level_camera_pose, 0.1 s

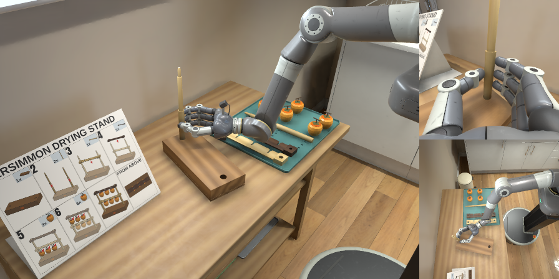R -84 698 1075, -99 -1 11, 11 -2 99, 17, tips 0 -21 176, 30 20 178, 0 20 177, -30 19 178. Camera 1622, 0 58 81, 100 -1 0
R479674519401499511511498599017t500500500i500500500m500500500r500500500

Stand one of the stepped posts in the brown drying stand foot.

R479675519401499511511498599023t500497500i500503500m500503500r500503500
